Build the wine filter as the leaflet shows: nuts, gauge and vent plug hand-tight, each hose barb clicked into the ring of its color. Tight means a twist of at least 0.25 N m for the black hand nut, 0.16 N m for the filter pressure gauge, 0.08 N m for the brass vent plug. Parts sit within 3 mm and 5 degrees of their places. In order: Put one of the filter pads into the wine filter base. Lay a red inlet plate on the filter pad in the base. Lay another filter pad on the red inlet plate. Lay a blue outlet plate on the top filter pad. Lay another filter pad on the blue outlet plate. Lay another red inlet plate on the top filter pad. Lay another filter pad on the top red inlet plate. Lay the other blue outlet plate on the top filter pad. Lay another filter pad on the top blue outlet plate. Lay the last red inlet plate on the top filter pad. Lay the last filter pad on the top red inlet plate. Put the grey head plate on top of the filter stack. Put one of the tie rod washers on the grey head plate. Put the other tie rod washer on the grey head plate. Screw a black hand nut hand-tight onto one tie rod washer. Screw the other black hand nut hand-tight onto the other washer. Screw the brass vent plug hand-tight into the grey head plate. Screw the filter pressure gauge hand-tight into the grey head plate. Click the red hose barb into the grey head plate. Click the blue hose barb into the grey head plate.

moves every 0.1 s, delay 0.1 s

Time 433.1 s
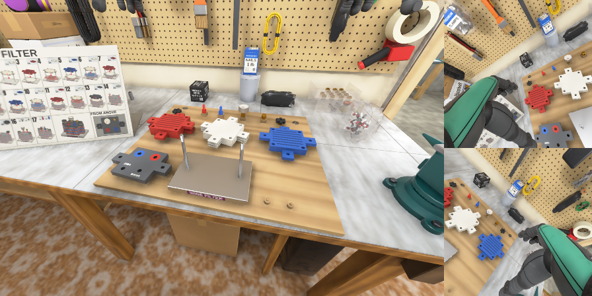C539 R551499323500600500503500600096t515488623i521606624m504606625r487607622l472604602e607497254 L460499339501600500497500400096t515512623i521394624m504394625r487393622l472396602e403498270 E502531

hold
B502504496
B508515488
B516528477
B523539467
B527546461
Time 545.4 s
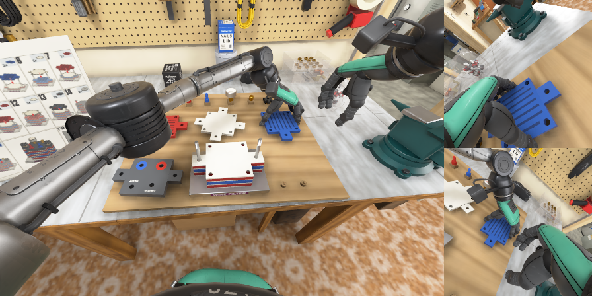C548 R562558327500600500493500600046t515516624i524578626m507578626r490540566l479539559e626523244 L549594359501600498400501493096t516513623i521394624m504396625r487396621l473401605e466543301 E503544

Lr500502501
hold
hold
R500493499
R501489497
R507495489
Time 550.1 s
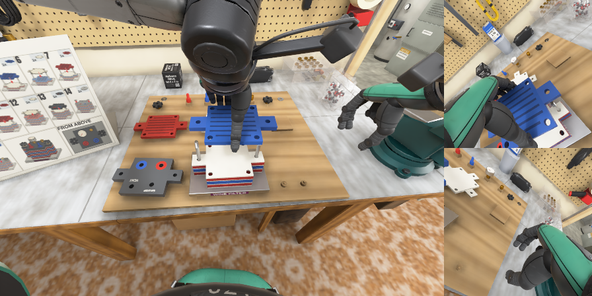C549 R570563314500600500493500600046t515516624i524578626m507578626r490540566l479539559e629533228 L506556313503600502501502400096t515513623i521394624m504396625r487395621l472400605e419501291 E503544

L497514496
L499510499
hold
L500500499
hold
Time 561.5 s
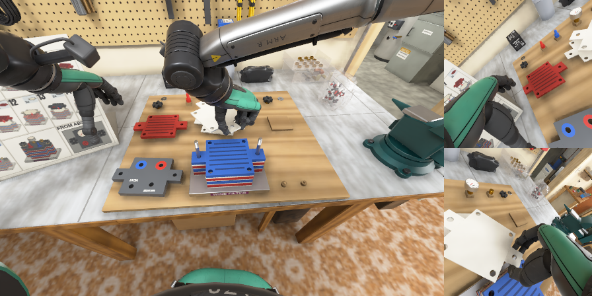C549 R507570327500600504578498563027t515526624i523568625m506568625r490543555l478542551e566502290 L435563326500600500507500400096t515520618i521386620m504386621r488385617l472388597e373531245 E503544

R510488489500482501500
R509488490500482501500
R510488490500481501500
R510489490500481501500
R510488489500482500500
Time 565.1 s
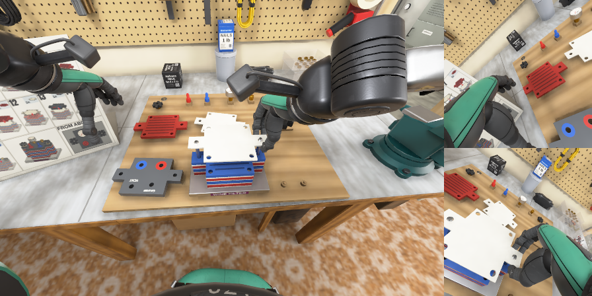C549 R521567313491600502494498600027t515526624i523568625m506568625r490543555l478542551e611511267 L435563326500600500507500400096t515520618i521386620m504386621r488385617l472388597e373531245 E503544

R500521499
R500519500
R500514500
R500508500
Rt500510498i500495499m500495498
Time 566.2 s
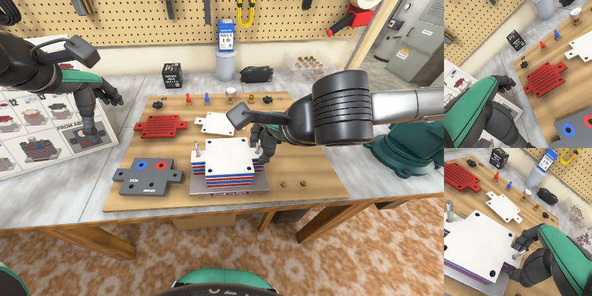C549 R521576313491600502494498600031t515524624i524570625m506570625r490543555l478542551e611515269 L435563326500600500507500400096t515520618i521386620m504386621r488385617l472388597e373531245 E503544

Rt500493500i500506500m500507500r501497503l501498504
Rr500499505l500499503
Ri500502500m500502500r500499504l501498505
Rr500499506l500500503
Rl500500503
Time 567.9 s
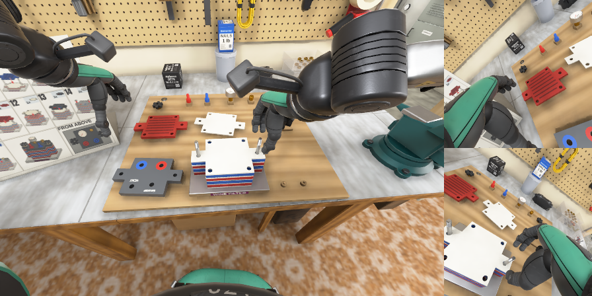C548 R521563314491600502494497600046t514516624i524577625m506577625r490540566l478539560e611511267 L439565333500600500506500400096t515518619i521388620m504387622r488386618l472389598e375527251 E503544

R494497542500506497500 L520534536501501499500
R493517545500507497500 L519533535
R493528545501507498500 L518531532501501499500
R494530544501507498500 L515527527
R494530544501507497500e473509524 L510522517
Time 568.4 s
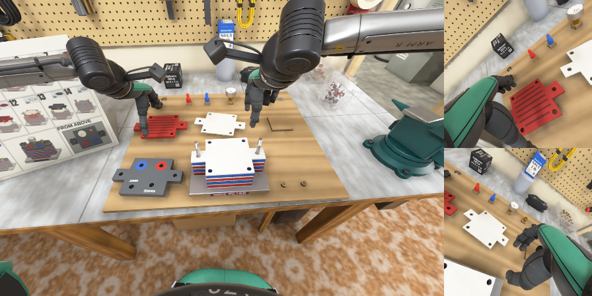C549 R518567336496600502506498600046t514516624i524577625m506577625r490540566l478539560e600509278 L450582351501600500504500400096t515519619i521388621m504387621r488387618l472390598e383523269 E503544

R494530542501506497500e472509522 L505517508e506501509
R495532535501505498500 L501510503
R496532526501504499500
R498528515
R500521505502501500500
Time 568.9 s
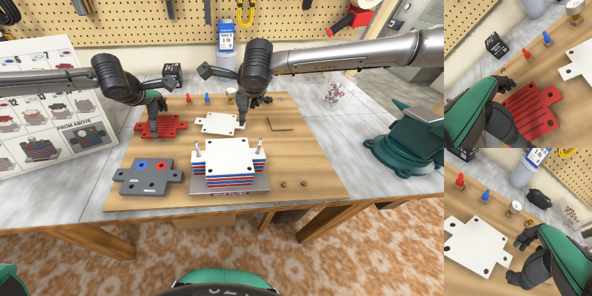C549 R515583355500600502515498599046t514516624i524577625m506577625r490540566l478539560e587515289 L452588354502600500504500400096t515519620i521388621m504387621r488387618l472390598e387524274 E503544

R501512500
hold
hold
hold
R500505500 L500505500
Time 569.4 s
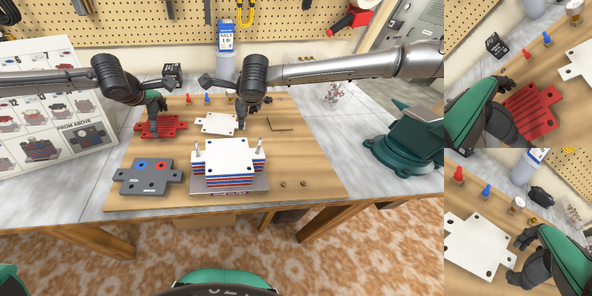C549 R515588356500600503515497599046t514516624i524577625m506577625r490540566l478539560e585518290 L452588354502600501504500400096t515519620i521388621m504387621r488387618l472390598e387524274 E503544

R500510501 L500510501
R500512501 L500512501
R500511500500501500500 L500511500
R500507500 L499507499501500500500
hold
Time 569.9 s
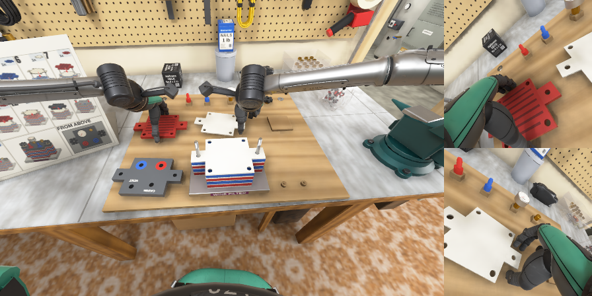C549 R515592356500600503516497599046t514516624i524577625m506577625r490540566l478539560e585520291 L452593355502600501504501400096t515519620i521388621m504387621r488387618l472390598e387525275 E503544

hold
Rt501500500
Rt501505500i500494500m500494500 Lt500494503i500505503m500504503r500505503l500508506
Rt501511500i500489500m500489500 Lt500488505i500510505m500510504r500511504
Rt501505500i500498500m500499500 Lt500488504i500512504m500511503r500512503
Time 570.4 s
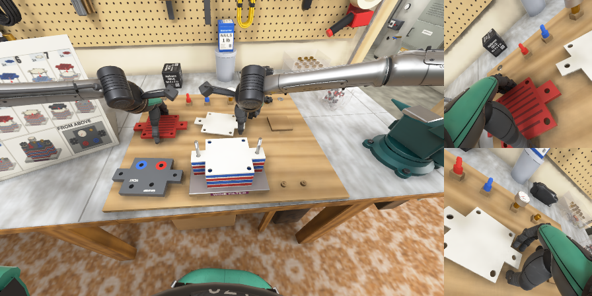C549 R515592356500600503516497599042t514517624i524573625m506574625r490540566l478539560e585520291 L451593354502600501504501400096t515516621i521390622m504390623r488390620l472394601e387526275 E503544

Rt501510499i499497499m500497499r500500497l501501498 Lt500499500i500501500m500499500r500504501l500501501
Rt501515497i499494498m500494498 Lt500495501i500501500
Rt501515497m500492498r500500497l501500497 Lt500492502m500497499r500499500
Rr500500497l501500498 Li500502501r500501500
Rt501512497i500494499r500500497l500500498 Li500505502m500501500r500503501l500501500
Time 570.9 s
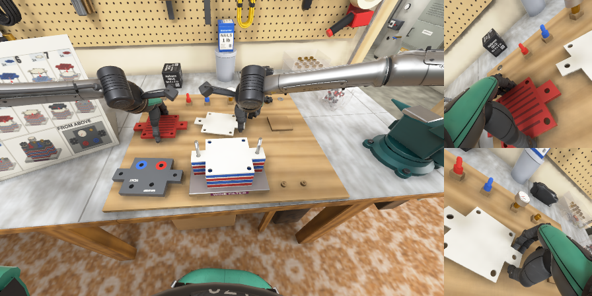C549 R515593356500600503516497599028t515526624i523569625m506569625r490540563l479539557e585520291 L451593354502600501504501400096t515511623i521393623m504392624r488394621l472397603e387526275 E503544

Rr500500497l500500498 Lt500491503i499511504m500506502l500503502
Rr500500497l500500498 Ll500504502
Ri499493499l500501498 Lt500489503i500510503r500502501
Rr500501497l500501498 Li500508502m500502500r500501500
Lm500501500
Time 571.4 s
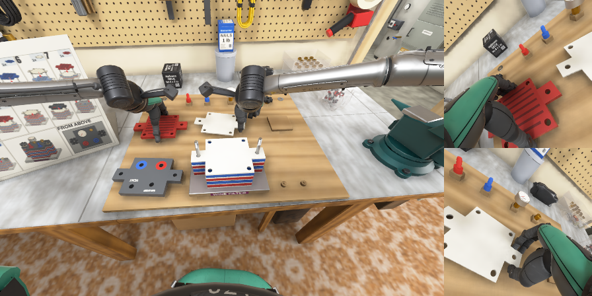C549 R515593356500600503516497599027t515526624i524568625m506569625r490540559l479540553e585520291 L451593355502600502504502400096t515514622i521394624m504396625r488396622l472401605e387526275 E503544

Rt501512497l500501498
Rr500501499
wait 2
R500497500r499501499 L500498500
R500493500 L500494500
R500488500 L501488500
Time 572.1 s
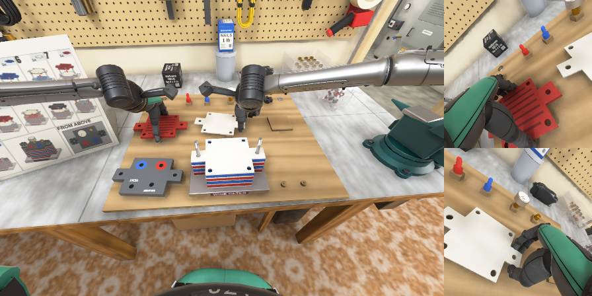C549 R515592356500600503516497599027t515526624i524568625m506569625r490542556l478541551e585520291 L451592355502600501504501400096t515514622i521395624m504396625r488396622l472402605e387525275 E503544

R502484498 L501482499
R512481494500498500500 L504473496i500503501m500502500r500501500
R522479489500497500500 L509466493t501493502i500500499m500503500l500499500e502485498
R532477484500496501500 L519464486t500496501r500501500e505483501
R530481484500496501500 L521471484t500505498i500495498m500503500r500503500l500496498
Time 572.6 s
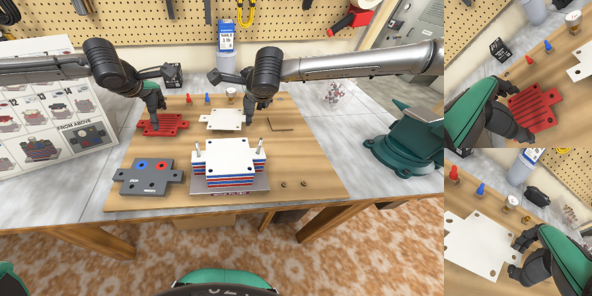C549 R522583353500600504513497599027t515526624i524568625m506569625r490542556l478542551e591516287 L454579352502600502504501400084t515501626i521405627m504399625r488397622l472401605e387522273 E503544

R517491491 L512486490t500505499i500491498m500501500l501500500
Lt500499500i500494498m500502500
R498500501 L498501501t500502499i500496498m500501500l500501501
Lt500501500i500496499
Lt500497500i500497499m500502500
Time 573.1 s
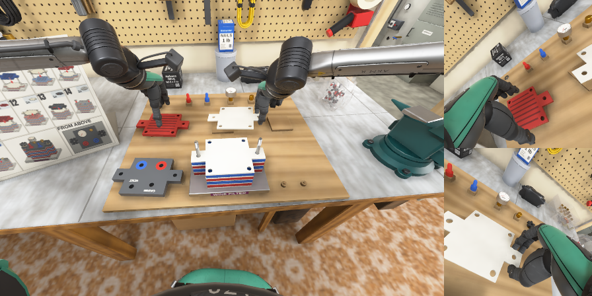C549 R528579350499600503510497599027t515526624i524568625m506569625r490542556l478542551e600515281 L458574349502600501504501400086t515503625i520403627m504401625r488400622l472401605e388519274 E503544

Lt500492501i500499500
R502499498 L501497499t500493501
R505497497 L499492500t500506499i501500499m500498500
R512493494500498501500 L497492503t500512498i501496499m500494500r500496500l500496498
R525486488500497502500 L493507509500502500500t500516496i500490497m500489499r500491499l500493496
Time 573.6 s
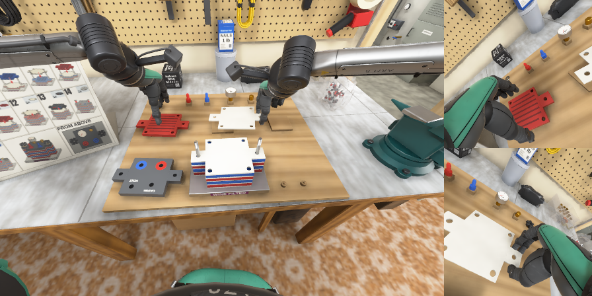C549 R529578349499600503510497599027t515526624i524568625m506569625r490542556l478542551e600515280 L458572349502600501504501400085t515502626i521402626m504401625r488400622l472402605e388518274 E503544

R536479482500496502500 L490524514500504500500t500515494i500488494m500487496r500488496l500489493
R541477479500495502500 L488532515500504500500i500492496
R540477479500495501500 L489530514500504500500t500505497i500495497
R539477480499495501500 L493525509l499496497
R538478480499495501500 L496517504
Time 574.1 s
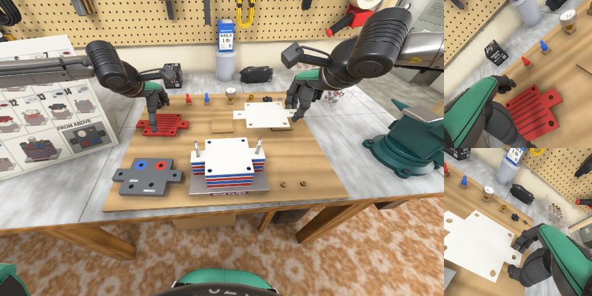C549 R549567339496600504502496600027t515526624i524568625m506569625r490542556l478542551e617517262 L453585356502600500497500400096t515518619i521388621m504387621r488387618l473392600e387523274 E503544

R536480482499495501500 L499508501
R530483485499496501500 Ll499497498
R522487489499497501500
R514492493
R506496497
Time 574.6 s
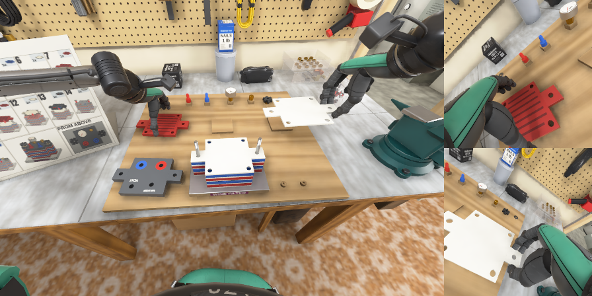C549 R564558331493600503495497600027t515526624i524568625m506569625r490542556l478542551e626524243 L453588357502600501497501400096t515519619i521388620m504387621r488387618l472389598e387525275 E503544

hold
Ll500501500
hold
L500501500e501497500
L500506500500501500500l500499500
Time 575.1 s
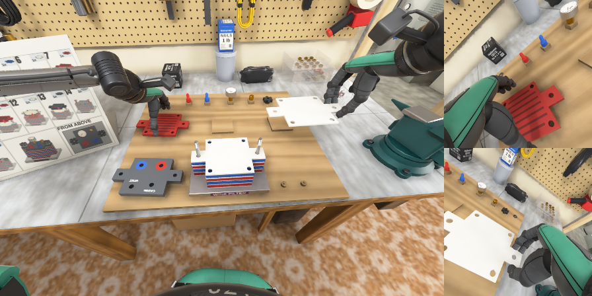C549 R565558331493600502495497600027t515526624i524568625m506569625r490542556l478542551e626525242 L453588357502600501497501400096t515519619i521388620m504387621r488387618l472390598e387525275 E503544

L501511500
L500514499
R500500500 L500511500
hold
hold
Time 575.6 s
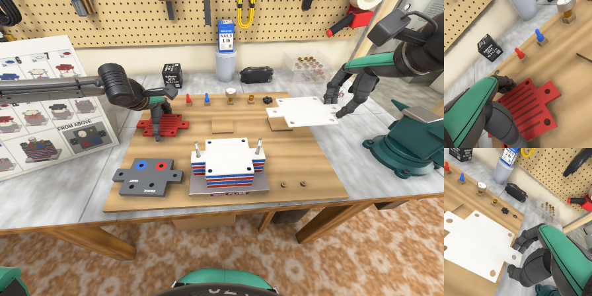C549 R565558331494600502495497600027t515526624i524568625m506569625r490542556l478542551e626525242 L453594357502600501497501400096t515519619i521388620m504387621r488387618l472389598e388526276 E503544

Lt500499501i500501501m500500501l500504502
Lt500494504i500507504m500506504r500505503l500509506
Lt500489505i500512505m500512504r500510504l500507504
Lt500491503i500506502m500508502r500508503
Lt500495501i500503501m500500499r500506501l501503501
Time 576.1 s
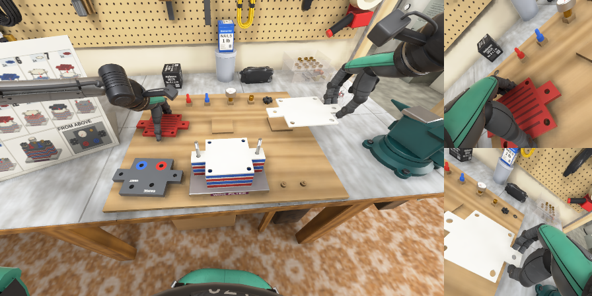C549 R565558331493600502495497600027t515526624i524568625m506569625r490542556l478542551e626525242 L453593357502600501497501400096t515514622i521394624m504395625r488394621l472398603e388526276 E503544

Lt500491502i500504501m500498499
Li500505502
Li500506502m500501501r500503501
Ll499497499
Rt502512498i499492498m500495499r500501500
hold
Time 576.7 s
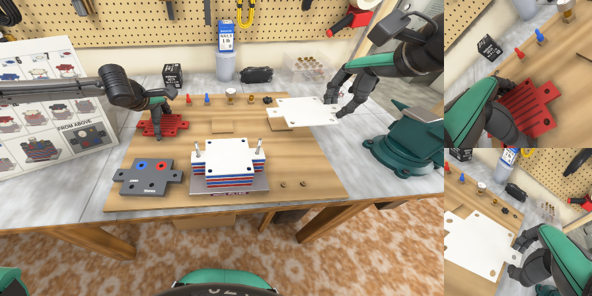C549 R565558331493600502495497600027t515526624i524568625m506569625r490542556l478542551e626525242 L453593357502600501497501400096t515512622i521394624m504394625r488396621l473401605e388526276 E503544

hold
hold
L500497500
L500493500
L500487500
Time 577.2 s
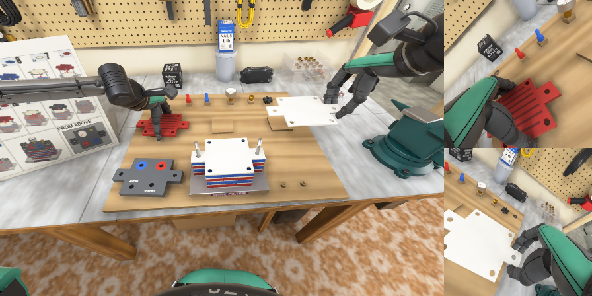C549 R565558331493600502495497600027t516526624i524568625m506568625r490543556l478542551e626525242 L453593357502600501497501400096t515513622i521394624m504394625r488396621l472399604e388526276 E503544

L501482499
L504473496
L508465492e500486496
L517462485500499500500
L526466477
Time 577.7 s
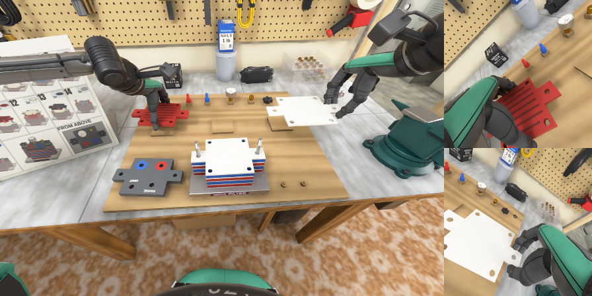C549 R565558331494600502495497600027t516526624i524568625m506568625r490543556l478542551e626524242 L455579354502600501497501400096t515512622i521394624m504394625r487396621l472399604e387522274 E503544

L533472472500498500500
L536477469
L537480468499498500500e516482511
L537481468e520479512
L537480468500499500500
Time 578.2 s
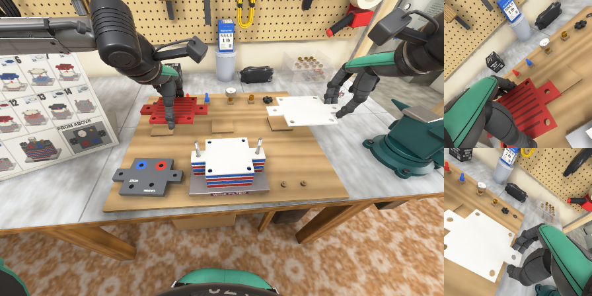C549 R565558331494600502495497600027t516526624i524568625m506568625r490543556l478542551e626525242 L473566339502600501500501400096t515512622i521394624m504394625r487396621l472399604e392514277 E503544

L537480468500498500500t499492502
L537480468
L537481468499499500500
L537481468499498500500e533476510
L536484469e535477508
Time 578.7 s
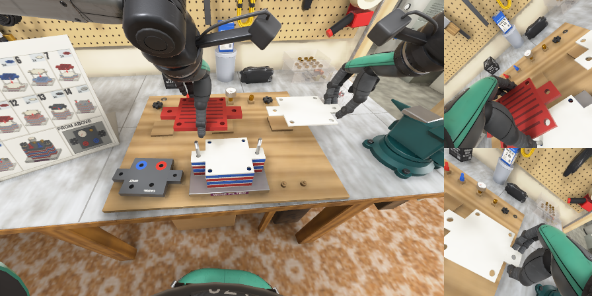C549 R565558331494600502495497600027t516526624i524568625m506568625r490543556l478542551e626525242 L493556321502600501503501400096t515513622i521394624m504394625r487396621l472399604e405503284 E503544

L531498473500499500500e531485508
L523514480e525494509
Rt500512497 L512519489
L504517496
L500510499
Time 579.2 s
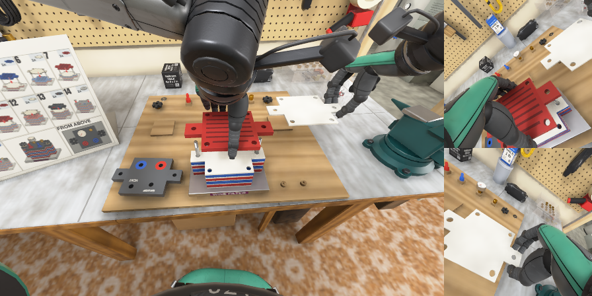C549 R565558331493600502495497600027t516526624i524568625m506568625r490543556l478542551e626525242 L505559310502600501505501400096t515513622i521394624m504394625r487396621l472399604e420496288 E503544

L499503500
hold
hold
L500503501500499499500
L500506502501499499500
L499505502501499500500
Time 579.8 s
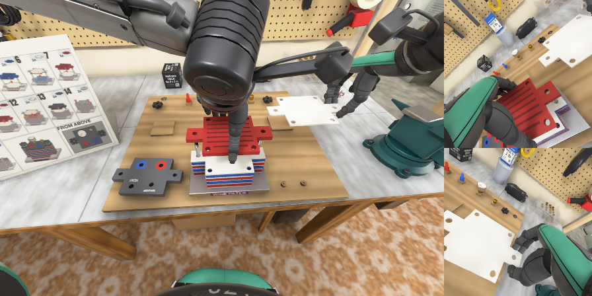C549 R565558331493600502495497600027t515526624i524568625m506569625r490543556l478542551e626525242 L505561310502600501505501400096t515513622i521394624m504394625r487396621l472399604e420498289 E503544

hold
hold
hold
L500502499
L500505499
L500506499500499500500
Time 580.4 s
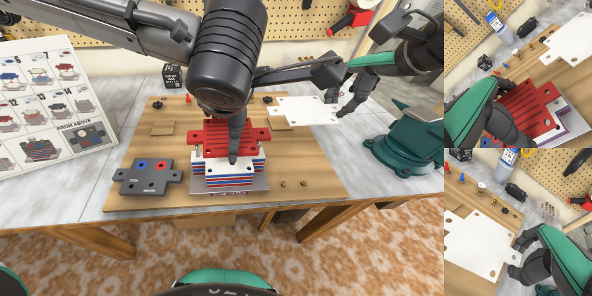C549 R565558331493600502495497600027t515526624i524568625m506569625r490543556l478542551e626525242 L505563311502600502506501400096t515513622i521394624m504394625r487396621l472399604e421498290 E503544

L500506500
hold
hold
Rt502513497
hold
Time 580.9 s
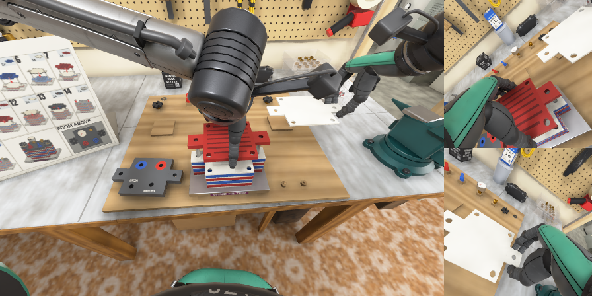C549 R565558331493600502495497600027t515526624i524568625m506569625r490543556l478542551e626525242 L505565311502600502507501400096t515513622i521394624m504394625r487396621l472399604e421499291 E503544

L500500499
L500505499
L499511500500501499500
L499516500
L499519500t500494502i499504501
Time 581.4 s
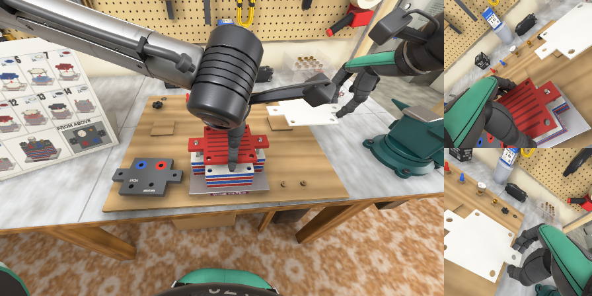C549 R565558331493600502495497600027t516526624i524568625m506569625r490543556l478542551e626525242 L505569311503600502506502400096t515513622i521394624m504394625r487396621l472399604e421500291 E503544

L500517500t500498501i500501501r500501500e505502503
L500513500t500501500i500499500m500499500r500499500e504501502
L500506499i500499499m500498500r500498500l500499499
L500502499t500501500i500498499m500497500r500498500l500498499
Lt500501499i500498498m500497498r500497500l500497499
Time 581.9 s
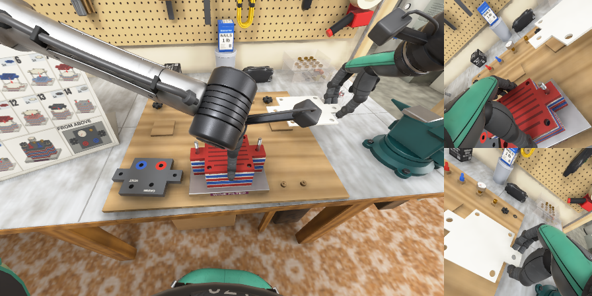C549 R565558331493600502495497600027t516526624i524568625m506569625r490543556l478542551e626525242 L505575311503600502506501400096t515515622i521393624m504393625r487394621l472399604e423502293 E503544

Lt500504499i500490495m500495497r500494498l500495497
Lt500509495i500489492m500492495r500492496l500492495
Lt500506496i501486489m500495497
Lt500502498i500496496
L500499500i500501501l500497497
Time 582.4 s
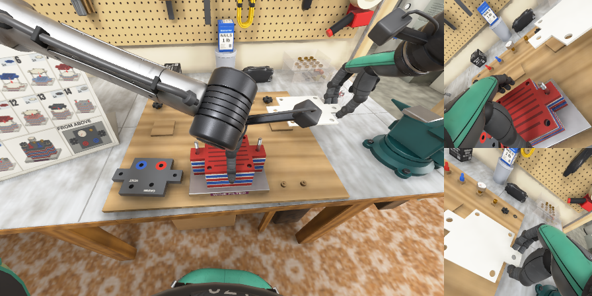C549 R565558331493600502495497600027t516526624i524568625m506569625r490543556l478542551e626525242 L505576311503600502506501400096t515523618i521381615m504385620r487385617l472391599e423502293 E503544

L499492500t502498500i500505504
L498485500500501500500t500499500i500501501m500502501r500502501l500499499
L495486499500507500500t500498501i500504503
L493490499500514500500t499497501i500501500m500501500
L491494499500518500500t500499501i500502502m500500501
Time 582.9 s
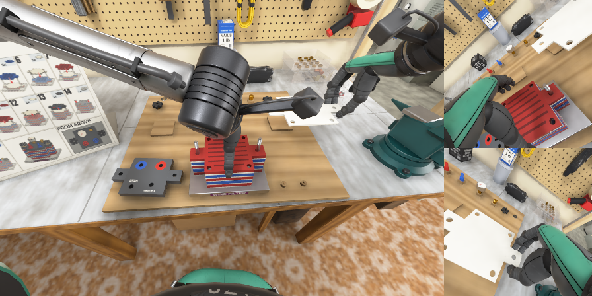C549 R565558331493600502495497600027t516526624i524568625m506569625r490543556l478542551e626525242 L503571311503600501499501400096t515520619i521385619m504387621r487387618l473392600e419502291 E503544

L490496499500519500500t500499500i500503501m500501500
L489497499500519500500t500496501i500505502m500502501
L489497499500519500500t500501500i500501500m500500501l499498499e469510484
L490497499500519500500t500502500i500499500m500499500e472509483
L490496499500519500500e474511483
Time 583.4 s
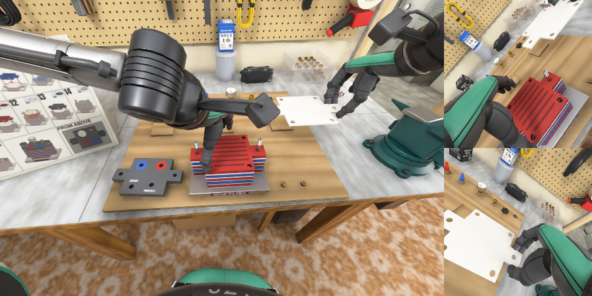C549 R565558331493600502495497600027t516526624i524568625m506569625r490543556l478542551e626525242 L498569310504600501464502407096t515517620i521389621m504388622r487387618l473391599e404506284 E503544

L489496499500519500500l499498499e475513483
L489496499500519500500l500499499e477513483
L490497499500519500500l500499499e480512484
L490497499499519500500l500498499
L490496499499519500500
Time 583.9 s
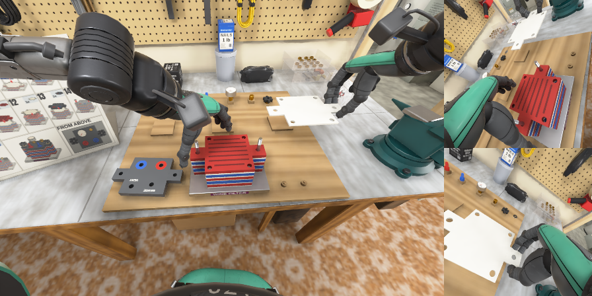C549 R565558331493600502495497600027t516526624i524568625m506569625r490543556l478542551e626524242 L493567310503600500434502425096t515519619i521388621m504387622r487387618l472391599e391512276 E503544

L489497499500520500500
L489497499500520500500l500501500
L489497499500519500500l500501500
L490497499500519500500
L490496499500519500500
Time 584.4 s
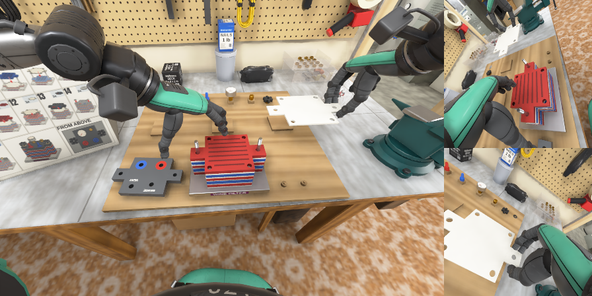C549 R565558331493600502495497600027t516526624i524568625m506569625r490543556l478542551e626525242 L487565309503600498412502453096t515519619i521388621m504387622r487387618l472390598e385519269 E503544

L490497499500519501500l500501501
L489497499500519501500
L489497499500520500500l500500501e499502499
L490496500500520500500l500499500
L490496500500519500500
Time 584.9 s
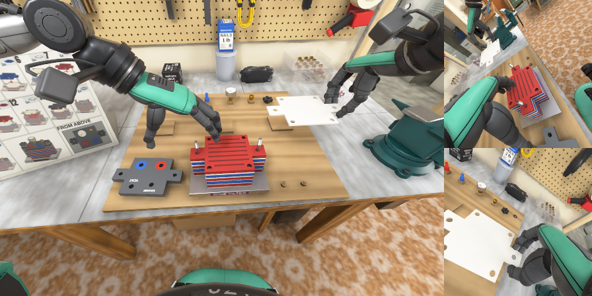C549 R565558331493600502495497600027t516526624i524568625m506569625r490543556l478542551e626525242 L481563309502600498401502488096t515519619i521388621m504387622r487387618l472390598e383522268 E503544

L489497499499519501500
L489497499500519501500
L490497499500519500500
L490497499500519500500
R499500499 L490497499500519500500
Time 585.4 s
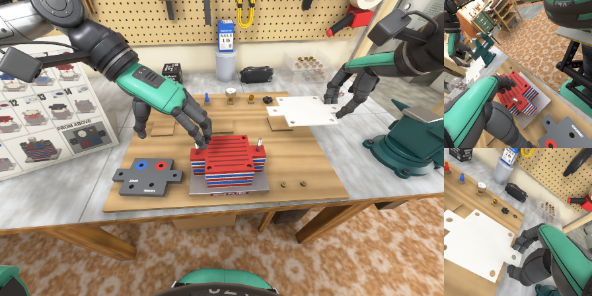C549 R565558331493600502495497600027t516526624i524568625m506569625r490543556l478542551e626525242 L475562308501600497403502523096t515519619i521388621m504387622r487387618l472390598e384524270 E503544

R493500497 L490496499500519500500e506496507
R486500494 L489497499500519501500
R475500489 L489497499500519501500
R465501485501500501500e495489511 L490497499500519500500
R457502482e492484516 L490497499500519500500
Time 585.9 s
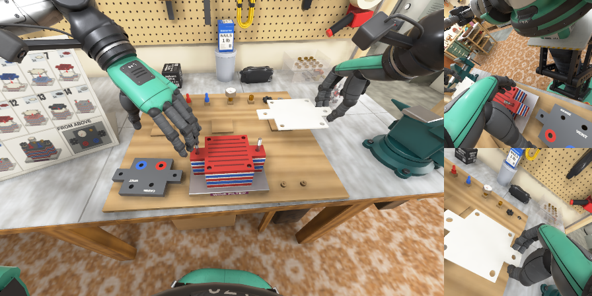C549 R557558327493600503495497600027t516526624i524568625m506569625r490543556l478542551e626523244 L470560308500600498417501556096t515519619i521388621m504387622r487387618l472390598e387523274 E503544

R453501480500500501500 L490498499500519501500
R452502479499500502500 L491499500500519501500
R452502480m500496500 L492498500500519500500
R456502481500499501500 L492499499499519500500
R462501483e479480524 L492500499500519501500
